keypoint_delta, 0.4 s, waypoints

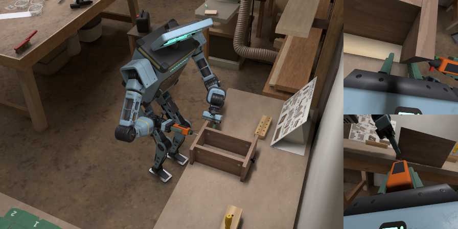R -14 1524 1508, 89 -2 -46, -42 -42 -80, 42. L 148 1495 1446, -27 79 -55, -90 0 44, 37. Base. Camera 2312, -3 68 73, 100 5 0

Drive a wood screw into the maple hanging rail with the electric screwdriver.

R473501515496492489502501505 L502500500498499501506499497 B500500500
